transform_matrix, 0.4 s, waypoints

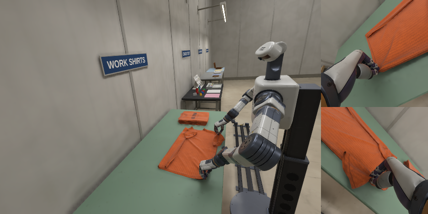R 372 -169 67, 6 2 -100, 94 32 7, 0, tips 15 36 125, 22 48 125, 5 47 125, -12 47 122, -28 49 109. L 356 338 51, 6 0 -100, -100 -4 -6, 0, tips 13 -40 125, 22 -50 126, 4 -49 125, -13 -47 122, -28 -49 109. Base. Camera 161 1076 795, 51 -79 -33, -86 -51 -11
right matrix: -0.321 0.945 0.065 0.372 0.947 0.320 0.021 -0.169 -0.001 0.068 -0.998 0.067; gripper: 0.000; thumb: 0.015 0.036 0.125; index: 0.022 0.048 0.125; middle: 0.005 0.047 0.125; ring: -0.012 0.047 0.122; little: -0.028 0.049 0.109
left matrix: 0.044 -0.997 0.061 0.356 -0.999 -0.044 0.004 0.338 -0.001 -0.061 -0.998 0.051; gripper: 0.000; thumb: 0.013 -0.040 0.125; index: 0.022 -0.050 0.126; middle: 0.004 -0.049 0.125; ring: -0.013 -0.047 0.122; little: -0.028 -0.049 0.109
base: 0.000 0.000 0.000

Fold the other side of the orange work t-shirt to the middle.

right matrix: -0.300 0.954 0.025 0.381 0.954 0.299 0.010 -0.169 0.002 0.027 -1.000 0.076; thumb: 0.019 0.070 0.108; index: 0.018 0.030 0.116; middle: 0.005 0.039 0.120
left matrix: 0.044 -0.999 0.023 0.363 -0.999 -0.044 0.001 0.339 0.000 -0.023 -1.000 0.056; thumb: 0.019 -0.076 0.107; index: 0.018 -0.030 0.116; middle: 0.005 -0.040 0.120
